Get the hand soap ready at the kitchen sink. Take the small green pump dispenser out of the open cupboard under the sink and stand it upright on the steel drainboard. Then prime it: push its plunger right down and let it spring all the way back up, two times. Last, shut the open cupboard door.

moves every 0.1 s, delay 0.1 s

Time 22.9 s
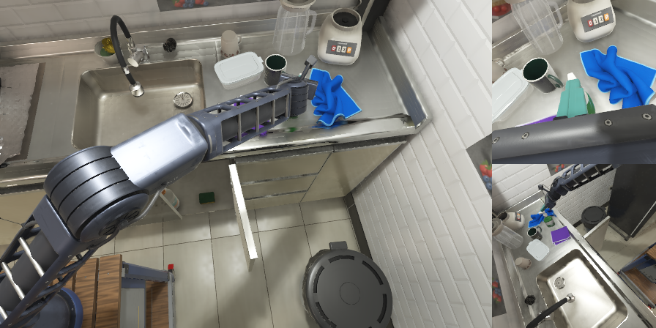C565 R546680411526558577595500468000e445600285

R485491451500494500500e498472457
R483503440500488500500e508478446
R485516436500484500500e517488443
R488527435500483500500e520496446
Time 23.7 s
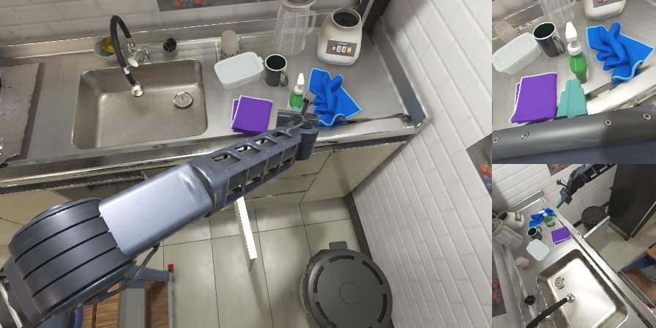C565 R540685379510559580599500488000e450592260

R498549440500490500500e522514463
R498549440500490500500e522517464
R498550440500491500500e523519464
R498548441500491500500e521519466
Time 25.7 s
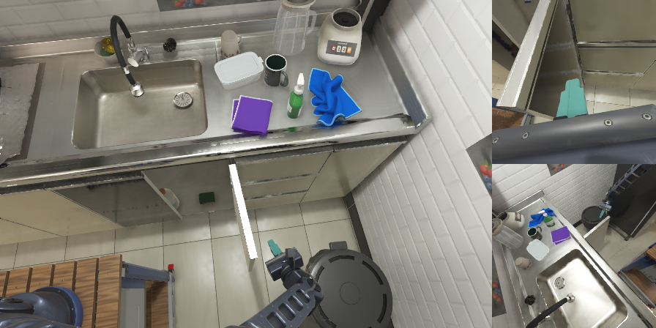C565 R521755289464559572589500545000e474619217

R452508489500498500500e492488489
R450503491500497500500e490486490
R444501493500496500500e489484491
R436500495500495500500e488483492
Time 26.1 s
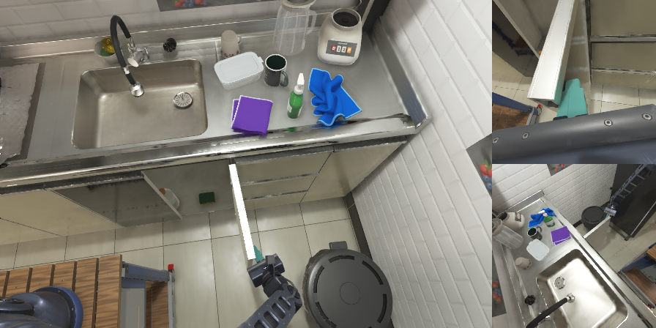C565 R506759285463559572589500546000e472616213

R430500499500494501500e489483494
R427499503501493501500e490485496
R427499508501493501500e492487499
R427499513501493501500e493490502
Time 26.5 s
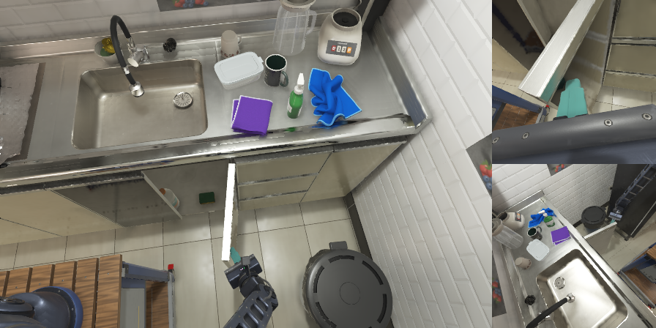C565 R485759284458558570586500551000e469611211

R428500518500494501500e495492504
R429500524500495501500e497495506
R432500529501496500500e500499507
R434499534501497500500e503502509
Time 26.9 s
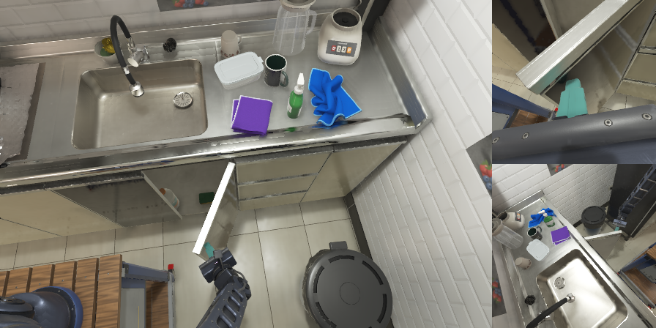C565 R463759289454558567582500557000e467608212

R437499538501497501500e506506511
R440499543501497501500e509510514
R443500547501497501500e511515516
R447500551501497501500e514519519
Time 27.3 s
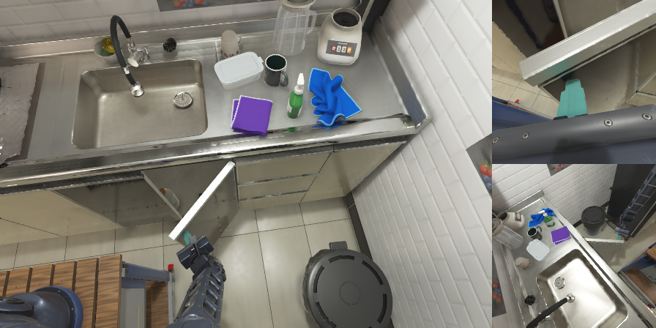C565 R443759300451557566581500559000e469610215

R451500554e516523521
R455499558501498501500e517525524
R460499561e517528528
R465499562501498500500e516529530
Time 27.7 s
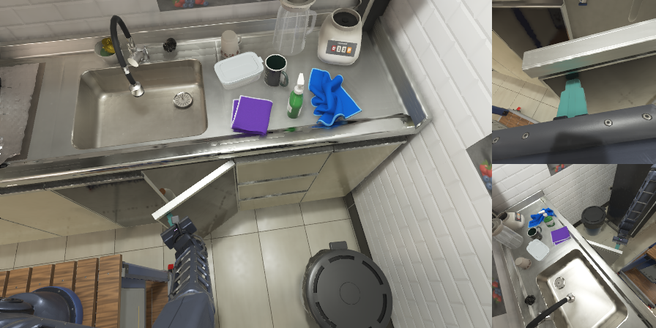C565 R428759316449556566579500561000e473616221

R471499558e514527531
R477499552501498500500e512524530
R483499546e509520528
R487500540500499501500e507517526
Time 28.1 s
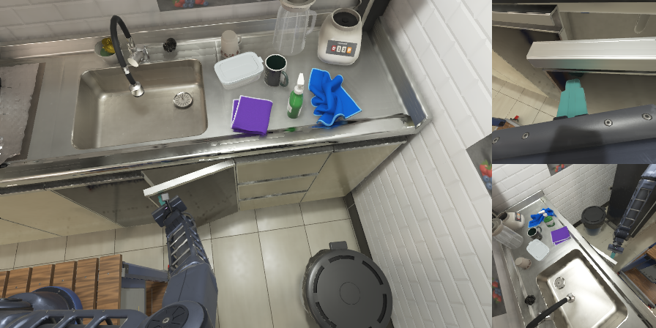C565 R418759334448555565578500563000e477624231

R490500535e505513524
R493500530
R495499520
R498499511501500500500
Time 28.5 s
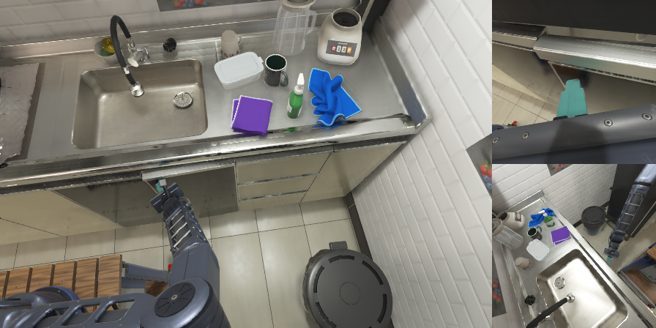C565 R414759346447555564577500564000e479628239

R500500504
hold
hold
hold
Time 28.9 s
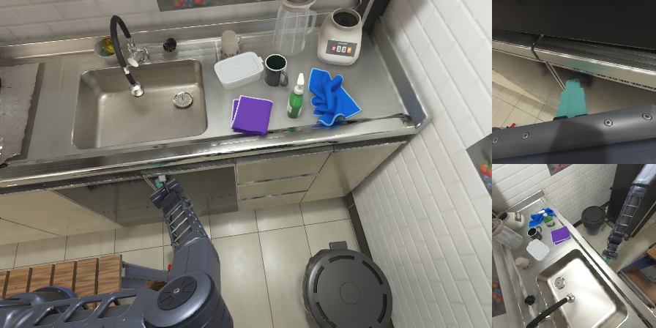C565 R413759349446554565577500564000e480630240

R506498488500500500539
R512496477500500500540
R519494465500500500540e489473482
R521493460500500500540e488472480
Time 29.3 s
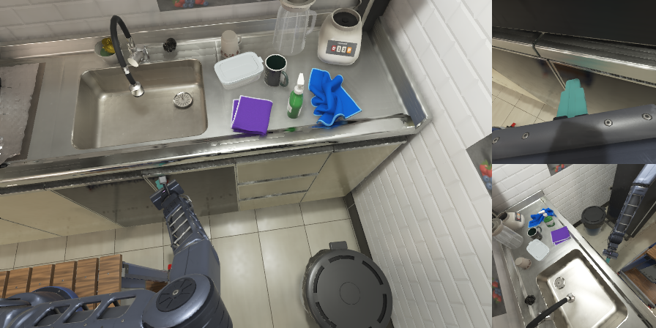C565 R415759347447554565577500564001e479628239

R519494463500500500540e488475481
R515495469500500500540e490480484
R510497480500499500540e493487491
R505498489500499500529
